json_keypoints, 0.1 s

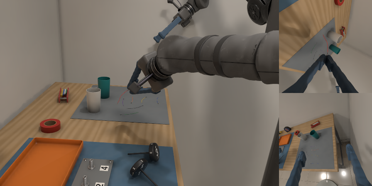R 349 -521 237, 74 7 -67, -16 -95 -27, 124. L 556 -135 137, 22 -77 -59, 42 -47 77, 0. Camera 734 589 403, -25 -90 -35, -97 25 5
{"right": {"points": [260.4, -529.7, 317.2, 360.3, -452.8, 256.5, 337.7, -589.4, 217.0]}, "left": {"points": [529.8, -41.8, 208.5, 560.4, -139.5, 145.1, 551.9, -130.0, 129.6]}}

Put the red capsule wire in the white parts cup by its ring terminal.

{"right": {"points": [260.3, -529.9, 317.2, 360.1, -452.8, 256.6, 337.7, -589.4, 216.9]}, "left": {"points": [549.4, -72.1, 216.8, 585.3, -170.5, 157.4, 573.7, -163.8, 142.6]}}
